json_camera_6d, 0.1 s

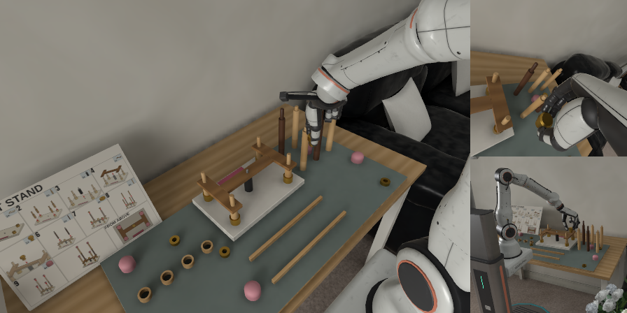R 247 -68 900, 10 75 65, 15 -66 74, 30, tips 21 40 176, 33 91 178, 9 90 178, -15 61 79, -31 59 72. Base. Camera 781, -9 -76 -65
{"arm": {"position": [0.247, -0.068, 0.900], "rotation": [-0.983, -0.027, 0.182, 0.155, -0.657, 0.738], "gripper": 0.030, "thumb": [0.021, 0.040, 0.176], "index": [0.033, 0.091, 0.178], "middle": [0.009, 0.090, 0.178], "ring": [-0.015, 0.061, 0.079], "little": [-0.031, 0.059, 0.072]}, "base": [0.000, 0.000, 0.000]}

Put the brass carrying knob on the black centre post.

{"arm": {"position": [0.235, -0.062, 0.894], "rotation": [-0.996, 0.070, 0.060, 0.000, -0.649, 0.761], "gripper": 0.015, "thumb": [0.022, 0.054, 0.173], "index": [0.033, 0.085, 0.176], "middle": [0.009, 0.083, 0.175], "ring": [-0.015, 0.061, 0.079], "little": [-0.030, 0.059, 0.073]}, "base": [0.000, 0.000, 0.000]}
